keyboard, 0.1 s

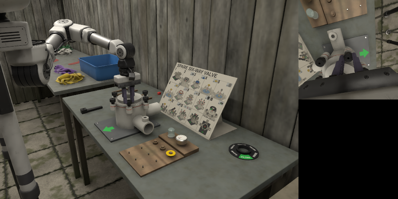R -107 379 968, 0 100 0, -84 0 -54, 25. Base. Camera 1310, -1 37 93, 100 3 0

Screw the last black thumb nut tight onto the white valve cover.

> f1 q2 x9
